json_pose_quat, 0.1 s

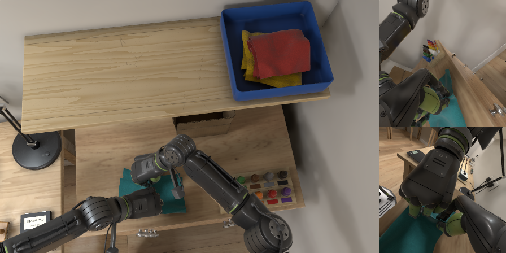R 519 -75 43, -9 0 -100, 7 100 0, 1, tips 16 36 125, 24 51 126, 6 54 125, -10 43 56, -22 42 51. L 445 -73 44, 16 -8 -98, 7 100 -6, 1, tips 14 -29 124, 23 -44 123, 6 -46 125, -10 -42 58, -21 -41 53. Base. Camera 337 -149 1044, 31 -8 -95, -22 -98 1
{"right": {"position": [0.519, -0.075, 0.043], "rotation": [0.047, -0.033, -0.998, 0.001], "gripper": 0.001, "thumb": [0.016, 0.036, 0.125], "index": [0.024, 0.051, 0.126], "middle": [0.006, 0.054, 0.125], "ring": [-0.010, 0.043, 0.056], "little": [-0.022, 0.042, 0.051]}, "left": {"position": [0.445, -0.073, 0.044], "rotation": [0.081, 0.034, 0.995, -0.035], "gripper": 0.001, "thumb": [0.014, -0.029, 0.124], "index": [0.023, -0.044, 0.123], "middle": [0.006, -0.046, 0.125], "ring": [-0.010, -0.042, 0.058], "little": [-0.021, -0.041, 0.053]}, "base": [0.000, 0.000, 0.000]}

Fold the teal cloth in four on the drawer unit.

{"right": {"position": [0.518, -0.075, 0.050], "rotation": [0.048, -0.033, -0.998, 0.001], "gripper": 0.000, "thumb": [0.016, 0.048, 0.121], "index": [0.022, 0.045, 0.124], "middle": [0.006, 0.049, 0.123], "ring": [-0.011, 0.042, 0.056], "little": [-0.021, 0.041, 0.052]}, "left": {"position": [0.445, -0.073, 0.052], "rotation": [0.080, 0.034, 0.996, -0.035], "gripper": 0.000, "thumb": [0.015, -0.032, 0.123], "index": [0.023, -0.044, 0.124], "middle": [0.006, -0.044, 0.125], "ring": [-0.010, -0.041, 0.060], "little": [-0.021, -0.041, 0.054]}}
